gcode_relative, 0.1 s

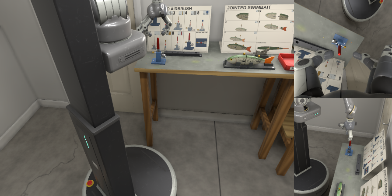R 490 198 1016, -4 3 -100, -84 54 5, 56, tips 0 -39 164, 30 122 159, 0 39 168, -30 122 159. Base. Camera -343 -645 1471, 51 60 -62, 73 -68 -7

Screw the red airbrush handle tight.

G91 G1 X-7.7 Y-5.7 Z7.5 A0.0 B0.0 C0.0 S59.2
